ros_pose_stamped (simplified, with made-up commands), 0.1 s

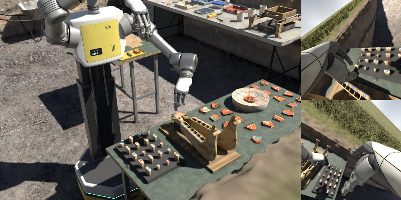R 529 56 604, 0 0 -100, 100 0 0, 104, tips 9 -10 133, 25 112 135, 7 113 135, -11 113 131. L 627 173 223, 2 -17 -99, -73 67 -13, 13, tips 15 -30 134, 17 -71 136, 7 -47 80, -11 -43 72. Base. Camera 1727 -537 1055, -76 39 -52, 48 88 -5
right_pose: {position: {x: 0.5293, y: 0.0557, z: 0.6042}, orientation: {x: 0.707, y: 0.707, z: -0.002, w: 0.000}}
right_gripper: {position: 0.1037}
right_thumb: {thumb_x: 0.0088, thumb_y: -0.0099, thumb_z: 0.1331}
right_index: {index_x: 0.0249, index_y: 0.1122, index_z: 0.1349}
right_middle: {middle_x: 0.0065, middle_y: 0.1127, middle_z: 0.1353}
right_ring: {ring_x: -0.0114, ring_y: 0.1131, ring_z: 0.1313}
left_pose: {position: {x: 0.6273, y: 0.1728, z: 0.2228}, orientation: {x: 0.395, y: -0.915, z: 0.083, w: 0.024}}
left_gripper: {position: 0.0132}
left_thumb: {thumb_x: 0.0151, thumb_y: -0.0296, thumb_z: 0.1339}
left_index: {index_x: 0.0167, index_y: -0.0709, index_z: 0.1358}
left_middle: {middle_x: 0.0068, middle_y: -0.0472, middle_z: 0.0805}
left_ring: {ring_x: -0.0108, ring_y: -0.0434, ring_z: 0.0716}
base: {forward: 0.0000, left: 0.0000, turn_left: 0.000}

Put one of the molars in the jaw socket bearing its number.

right_pose: {position: {x: 0.5292, y: 0.0555, z: 0.6039}, orientation: {x: 0.707, y: 0.707, z: -0.001, w: 0.000}}
left_pose: {position: {x: 0.6227, y: 0.0807, z: 0.2006}, orientation: {x: 0.288, y: -0.955, z: 0.050, w: -0.048}}
left_gripper: {position: 0.0135}
left_thumb: {thumb_x: 0.0149, thumb_y: -0.0291, thumb_z: 0.1345}
left_index: {index_x: 0.0165, index_y: -0.0713, index_z: 0.1359}
left_middle: {middle_x: 0.0067, middle_y: -0.0471, middle_z: 0.0799}
left_ring: {ring_x: -0.0106, ring_y: -0.0432, ring_z: 0.0721}
base: {forward: -0.0001, left: 0.0002, turn_left: 0.001}
